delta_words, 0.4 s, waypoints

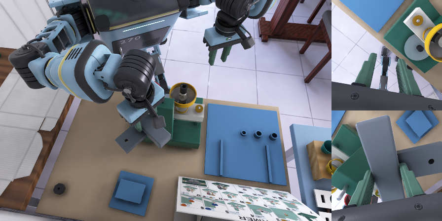R -61 534 279, 1 100 1, -71 1 -70, 44. L 168 528 507, 0 100 0, -94 0 -34, 35. Base. Camera 871, -1 86 51, 100 1 0

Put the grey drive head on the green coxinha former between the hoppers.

R right 36 up 72 away 99 ccw 24 close 10 L up 1 tipaway 0 B500500500
